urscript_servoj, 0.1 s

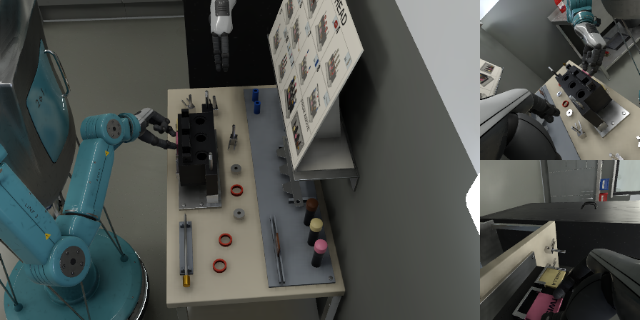R joints 26 23 -66 125 1 -62 -26, 376 26 120, 72 -2 -70, 2 100 0, 14, tips 15 25 125, 15 64 126, 7 44 66. L joints 68 44 -54 79 100 -84 -62, 509 226 216, 0 0 -100, 0 100 0, 96, tips 15 12 123, 21 -106 124, 4 -106 125. Torso joints 359. Base. Camera 447 -846 1075, 7 64 -77, 100 -9 2
servoj([0.4618, 0.4023, -1.1544, 2.1875, 0.0258, -1.0775, -0.4558]) # right
rq_move(218) # right
set_thumb([0.015, 0.025, 0.125]) # right
set_index([0.015, 0.064, 0.126]) # right
set_middle([0.007, 0.044, 0.066]) # right
servoj([1.1888, 0.7644, -0.9485, 1.3825, 1.7527, -1.4632, -1.0745]) # left
rq_move(0) # left
set_thumb([0.015, 0.012, 0.123]) # left
set_index([0.021, -0.106, 0.124]) # left
set_middle([0.004, -0.106, 0.125]) # left
set_torso([0.359])
set_base([0.000, 0.000, 0.0000])

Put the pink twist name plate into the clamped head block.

servoj([0.4611, 0.4027, -1.1546, 2.1824, 0.0255, -1.0716, -0.4557]) # right
rq_move(255) # right
set_thumb([0.015, 0.032, 0.123]) # right
set_index([0.016, 0.058, 0.124]) # right
